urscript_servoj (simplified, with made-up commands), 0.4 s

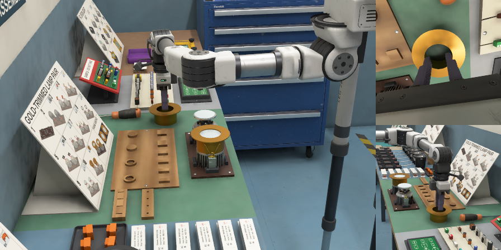R joints -8 90 93 92 90 87 100, 675 -338 64, -1 0 -100, -6 -100 0, 30. Torso joints 589. Base. Camera 766 1242 741, -10 -90 -43, -99 12 -2
servoj([-0.1397, 1.5672, 1.6227, 1.5997, 1.5706, 1.5197, 1.7393])
rq_move(186)
set_torso([0.589])
set_base([0.000, 0.000, 0.0000])

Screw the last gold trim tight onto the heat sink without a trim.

servoj([-0.1389, 1.5554, 1.6353, 1.5977, 1.5826, 1.5075, 1.7399])
rq_move(142)
set_base([0.000, 0.000, 0.0002])
